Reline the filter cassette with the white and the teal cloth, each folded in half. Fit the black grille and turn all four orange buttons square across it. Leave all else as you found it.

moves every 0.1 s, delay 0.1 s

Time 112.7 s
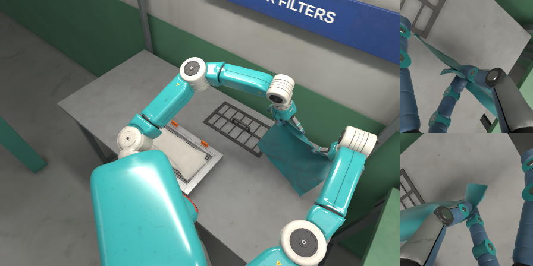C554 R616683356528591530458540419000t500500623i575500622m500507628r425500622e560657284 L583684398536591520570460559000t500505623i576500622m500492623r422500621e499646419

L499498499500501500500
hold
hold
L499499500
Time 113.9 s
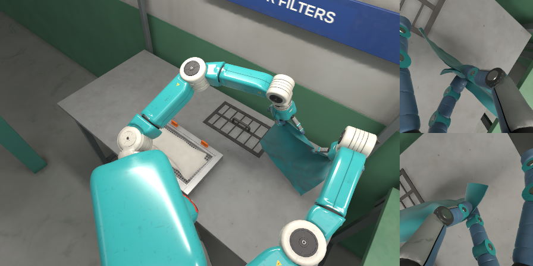C554 R616683356528591530458540419000t500500623i575500622m500507628r425500622e560657284 L583684398536591519570460559000t500505623i576500622m500492623r422500621e499646419

hold
hold
hold
hold
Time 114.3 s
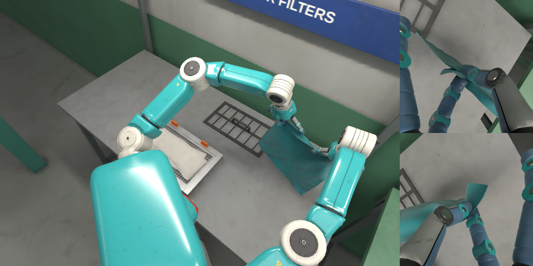C554 R616683356528591530458540419000t500500623i575500622m500507628r425500622e560657284 L583684397536591519570460559000t500505623i576500622m500492623r422500621e499646419

hold
hold
hold
hold
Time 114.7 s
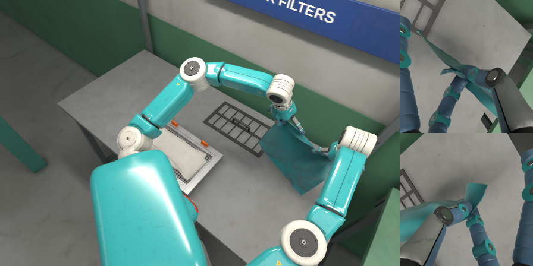C554 R616683356528591530458540419000t500500623i575500622m500507628r425500622e560656284 L583684397536591519570460559000t500505623i576500622m500492623r422500621e499646419

hold
hold
hold
hold
hold
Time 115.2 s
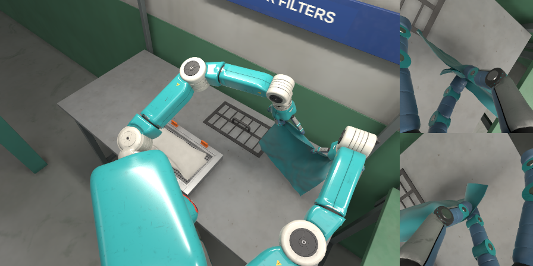C554 R616683356528591530458540419000t500500623i575500622m500507628r425500622e560657284 L583684397536591519570460559000t500505623i576500622m500492623r422500621e499646419

hold
hold
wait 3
R496508494 L496508494
R493518489 L492518488
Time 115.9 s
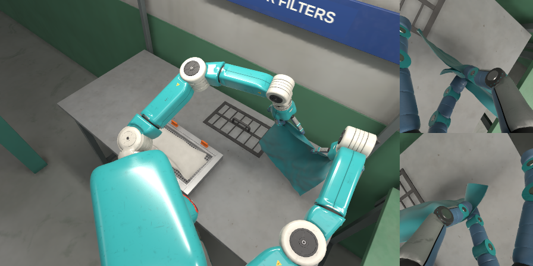C554 R616683356528591530458540419000t500500623i575500622m500507628r425500622e560657284 L583684397536591519570460559000t500505623i576500622m500492623r422500621e499646419

R491526483 L490526484
R487528482499500501500 L488528482500500501500
R483529481498500502500 L484530481499500502500e501506503
R480528481497499503500 L481529480498500504500e501505502
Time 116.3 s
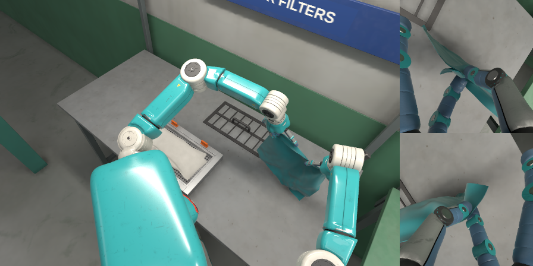C554 R611697348527592529457538418000t500499623i575500622m500507628r425500622e570663266 L577698389535592519571461559000t500505623i576500622m500492623r422500621e499650422

R477527480496499504500 L477527479497500506500
R475526480494500506500 L476526479496500507500
R474526480493500506500 L475526480495500507500
R474526480493500506500 L474526480495500508500
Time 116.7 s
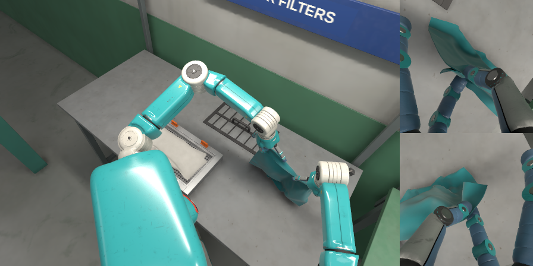C554 R602708340521595523455530416000t500499623i575500622m500507628r425500622e573667259 L569709382527595515574470560000t500505623i576500622m500492623r422500621e499652422

R474525480494500506500 L474525479496500508500
R474525480494500506500 L475525479496500508500
R474526480493500506500 L474526480496500508500
R474526481493500506500 L474526480496500508500
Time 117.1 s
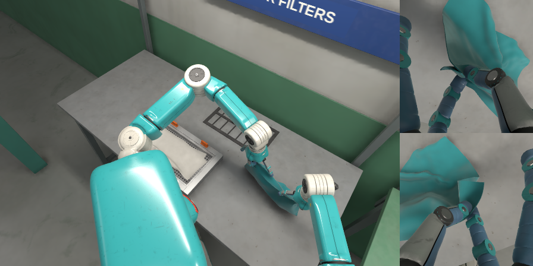C554 R591720331512598514453518413000t500499624i575500622m500507628r425500622e574671252 L557721373516598508576483562000t500505623i576500622m500492623r422500621e501657423

R474525481493500506500 L475526480496500507500
R475525480493500506500 L475526479496500507500
R474526480494500506500 L474526480496500508500
R474526480494500506500 L475526480495500508500e508513495
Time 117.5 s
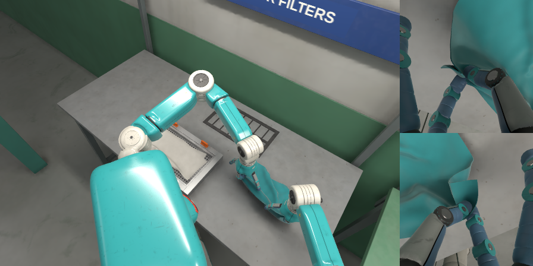C554 R579732322504600503452505412000t500499624i575500622m500507628r425500622e575676248 L546733364505600503578495563000t500505623i576500622m500492623r422500621e504663422

R474526480493500506500 L475526479495500508500e508514495
R475525480493500506500 L475525480496500507500e508518495
R475525481494500506500 L474525481496500507500
R475524481495500505500 L476524481497500506500
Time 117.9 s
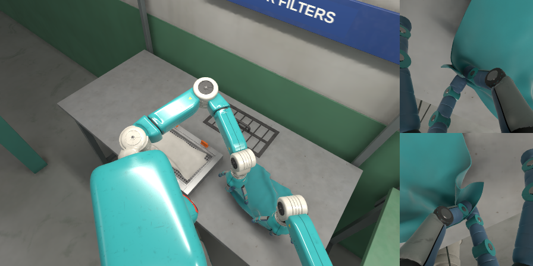C554 R568744313495600494453492412000t500499624i575500622m500507628r425500622e576682245 L535745355493600496577508563000t500505623i576500622m500492623r422500621e507669420

R476521482497500503500 L477521482498500504500m500519488
R478518483498500501500 L478518483
R481515485 L481515485
R485511488 L484512488
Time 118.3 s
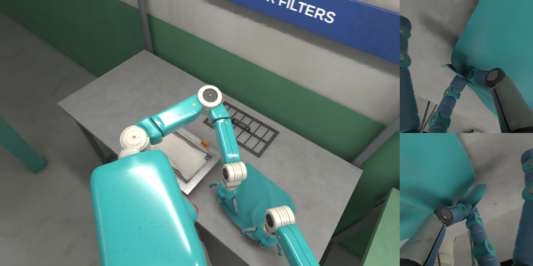C554 R558753306491599489453486413000t500499624i575500622m500506628r425500622e575688241 L525754348488599494577513563000t500505623i576500622m500492623r422500621e511676418

R491506493 L491506493
hold
hold
hold
hold
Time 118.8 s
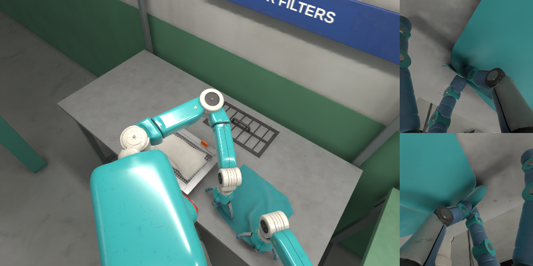C554 R556756303491599489453486413000t500499624i575500622m500506628r425500622e575690239 L522757345488599493577513563000t500505623i576500622m500492623r422500621e512679416

Rt500510493i502500499m500477487r498500499 Lt500490493i502500499m500516490r498500499
Rt500496498i510500495m500494494r490500494 Lt500502498i510500495m500502496r492500495
Rt500480500i512500493m500515498r484500490 Lt500517500i512500493m500487500r487500491
Rt500475500i517500488m500523497 Lt500521501i516500489m500481501r488500492
Rt500478500i513500490m500522496r489500493 Lt500518501m500481502r489500492
